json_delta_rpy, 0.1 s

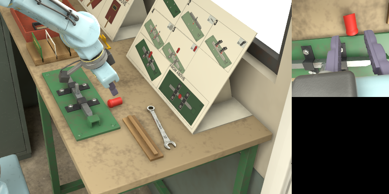R 449 168 990, 36 5 -93, 8 -100 -2, 33. Camera 111 -741 1667, 36 72 -60, 90 -43 2

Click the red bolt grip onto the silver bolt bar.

{"arm": {"position": {"x": 0.2, "y": -0.1, "z": -7.9}, "rotation": {"roll": 0.3, "pitch": -0.1, "yaw": 0.5}}}
